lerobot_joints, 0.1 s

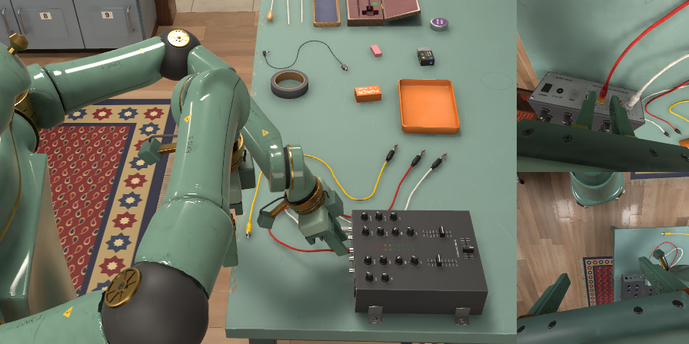R joints 133 19 -96 101 -93 108 -134, 410 -35 328, 0 0 -100, 0 100 0, 110. L joints 100 29 -111 90 81 -62 80, 618 130 65, 46 -9 -88, 19 98 -1, 23. Torso joints 284. Base. Camera 403 -680 1016, 7 73 -68, 99 -13 -5
{"right_j1.pos": 132.5, "right_j2.pos": 18.8, "right_j3.pos": -96.1, "right_j4.pos": 101.2, "right_j5.pos": -93.2, "right_j6.pos": 108.2, "right_j7.pos": -134.3, "right_grip.pos": 100, "left_j1.pos": 99.6, "left_j2.pos": 29.2, "left_j3.pos": -111.0, "left_j4.pos": 89.9, "left_j5.pos": 80.6, "left_j6.pos": -62.0, "left_j7.pos": 79.7, "left_grip.pos": 21, "t1.pos": 284.4, "forward.pos": 0.0, "left.pos": 0.0, "turn_left.pos": 0.0}

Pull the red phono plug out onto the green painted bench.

{"right_j1.pos": 132.5, "right_j2.pos": 18.8, "right_j3.pos": -96.1, "right_j4.pos": 101.2, "right_j5.pos": -93.2, "right_j6.pos": 108.2, "right_j7.pos": -134.3, "right_grip.pos": 100, "left_j1.pos": 98.3, "left_j2.pos": 28.8, "left_j3.pos": -111.1, "left_j4.pos": 89.3, "left_j5.pos": 78.8, "left_j6.pos": -61.1, "left_j7.pos": 80.0, "left_grip.pos": 21, "t1.pos": 284.5, "forward.pos": -0.1, "left.pos": 0.0, "turn_left.pos": 0.0}
